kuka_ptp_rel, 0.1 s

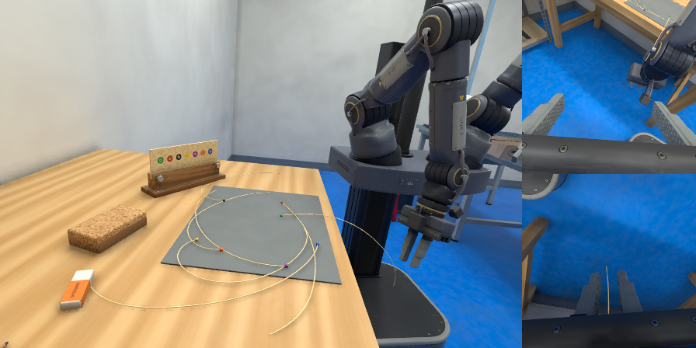R joints -14 59 -8 120 -93 29 173, 389 -181 684, 14 -26 -95, 95 31 6, 20. L joints -1 16 -5 128 66 35 57, 408 77 937, 32 -73 -60, -88 -46 10, 110. Torso joints 462. Camera 963 -636 1077, -94 12 -31, 11 99 7

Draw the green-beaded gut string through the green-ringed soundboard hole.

R: PTP_REL {A1 2.22, A2 -0.06, A3 1.70, A4 -0.08, A5 -1.37, A6 1.41, A7 0.01}
L: PTP_REL {A1 -0.06, A2 0.00, A3 0.00, A4 -0.05, A5 -0.07, A6 -0.02, A7 0.14}
